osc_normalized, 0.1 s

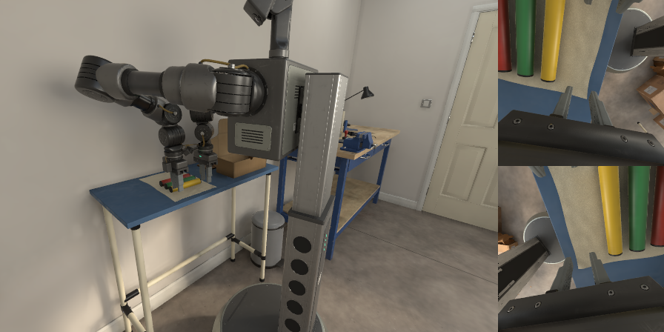R 354 6 51, 0 0 -100, 97 -26 0, 32. L 391 139 50, -1 -4 -100, -96 26 0, 32. Base. Camera -257 770 431, 44 -84 -31, -88 -47 3

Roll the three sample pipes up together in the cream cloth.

[0.008, 0.006, -0.061, 0.000, -0.001, -0.007, 0.41, 0.006, 0.005, -0.061, -0.014, -0.002, -0.022, 0.42, 0.000, 0.000, 0.000]
